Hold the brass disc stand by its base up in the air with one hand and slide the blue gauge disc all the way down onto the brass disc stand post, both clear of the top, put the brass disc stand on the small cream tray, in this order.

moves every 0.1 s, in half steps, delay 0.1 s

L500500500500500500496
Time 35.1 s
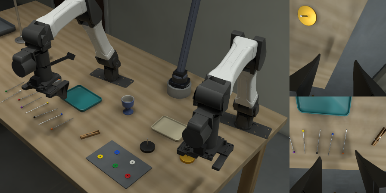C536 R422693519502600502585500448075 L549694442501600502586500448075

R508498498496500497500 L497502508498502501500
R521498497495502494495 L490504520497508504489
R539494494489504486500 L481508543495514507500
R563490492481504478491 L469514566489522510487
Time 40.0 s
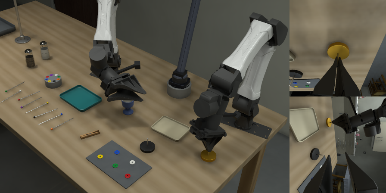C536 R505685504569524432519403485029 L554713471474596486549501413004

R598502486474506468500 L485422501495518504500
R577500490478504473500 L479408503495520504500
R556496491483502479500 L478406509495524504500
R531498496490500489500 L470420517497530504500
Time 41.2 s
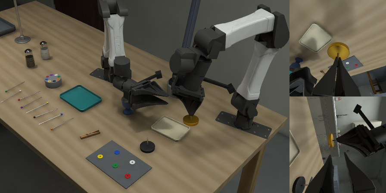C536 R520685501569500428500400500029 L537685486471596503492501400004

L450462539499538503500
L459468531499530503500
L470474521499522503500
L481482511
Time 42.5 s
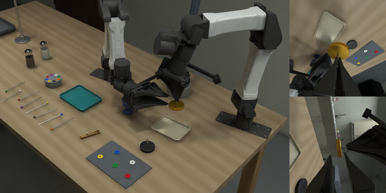C536 R520686502569498428495400498029 L528680497472595509472501404004

L472492520
L477492513
hold
L488492503
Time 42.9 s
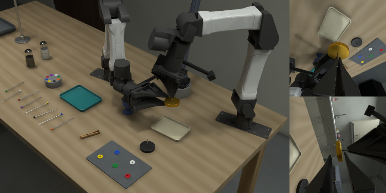C536 R520686502569497428494400498029 L525680501472596509472501404004

hold
hold
L493494499
L495496498
L497498499
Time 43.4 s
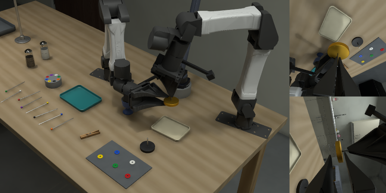C536 R520686502569497428494400498029 L525680501472596509472501404004

L497498499
L497496499
L496496500
hold
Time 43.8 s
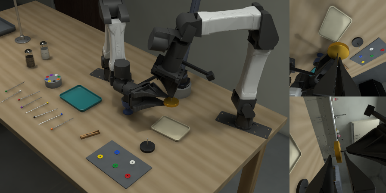C536 R520686502569497428494400498029 L525681501472596509472501404004

hold
hold
R501500502500500500471
hold
hold
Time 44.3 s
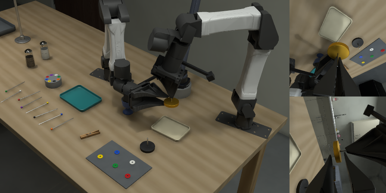C536 R520686502569497428494400498010 L525681501472596509472501404004

hold
R501496502
R502484499497500499500 L495494498
R501470497 L495496498498500505512
R501468497495500498500 L496498500
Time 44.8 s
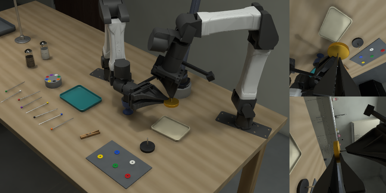C536 R520686502569498427494400497010 L525681501472596509472501404004

L496498500
hold
R503470496 L499496498499500503505
L497486499498500501500
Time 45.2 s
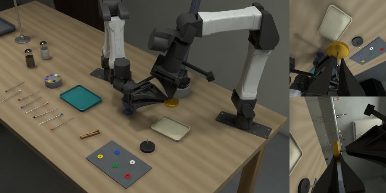C536 R520686502569500428495400495010 L525681501471595509472500404021

L495474498500500500509
L488458484
L481454469501498502500
L466466439501494502500
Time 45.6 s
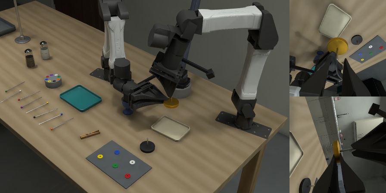C536 R520686502569500428495400494010 L523676500471595509472500404030

L456484413499488503500
L449502394501486502500
L449512389500484500503
L443524399501484502500
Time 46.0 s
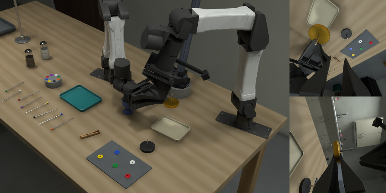C536 R520686502569500428495400494010 L516674485469595507479500402032

L434540418501486502500
L423564450501488502500
L416582483500490500500
L410590497501490502500
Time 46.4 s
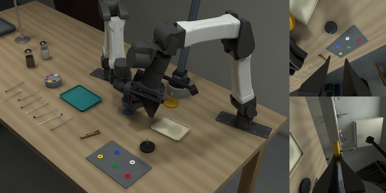C536 R520686502569500428495400494010 L504682473468595504487500401033

L404588504499490503500
L403590507499490503500
L406592507499490503500
L417594507501492502500
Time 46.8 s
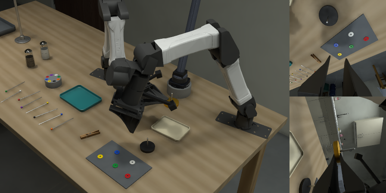C536 R520686502569500428495400494010 L488697474466594502494499400033

L434590505501492502500
L460576504500494500500
L479556503499498498500
L493534503
